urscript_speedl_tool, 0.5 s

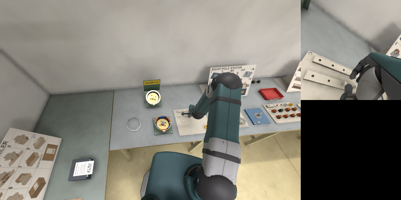R 325 902 492, 0 100 0, 28 0 96, 8, tips 17 30 105, 18 61 107, 6 43 74. Base. Head 14 55. Camera 1758, 0 82 57, 100 0 0

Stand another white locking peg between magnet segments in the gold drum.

speedl(in_tool([-0.014, 0.013, 0.026, 0.00, 0.00, 0.03]), a=5)
rq_move(237)
set_thumb([0.000, 0.000, 0.003])
set_index([-0.001, 0.006, 0.004])
set_middle([0.000, 0.000, 0.004])
set_base([0.000, 0.000, 0.000])
set_head([0.00, 0.00])
